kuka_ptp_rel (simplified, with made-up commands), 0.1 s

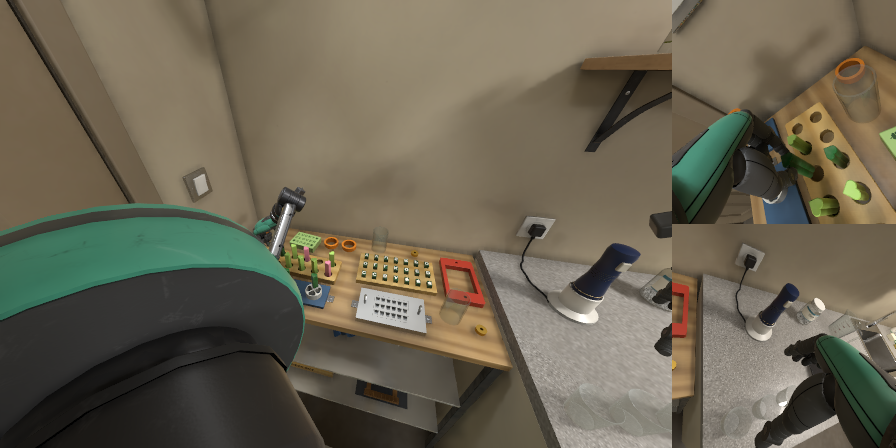R joints 83 36 -75 96 -126 81 -122, 562 -92 300, 0 0 -100, 100 0 0, 96, tips 15 -12 123, 21 106 124, 4 106 125, -13 107 122, -28 104 102. L joints 11 26 41 86 -25 -104 73, 265 675 115, 0 0 -100, 60 -80 0, 4, tips 15 -34 124, 15 -62 126, 7 -44 69, -10 -41 61, -21 -40 55. Torso joints 414. Base. Head 51 34. Camera 59 69 611, 52 64 -57, 78 -63 -1

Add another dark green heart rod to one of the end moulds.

R: PTP_REL {A1 0.03, A2 0.04, A3 0.02, A4 0.13, A5 0.00, A6 0.08, A7 0.06}
L: PTP_REL {A1 -1.72, A2 0.77, A3 0.62, A4 3.64, A5 1.74, A6 -1.65, A7 -2.44}
L: GRIP(0.0)
L: SET_middle({middle_x 0.0, middle_y -0.1, middle_z -1.0})
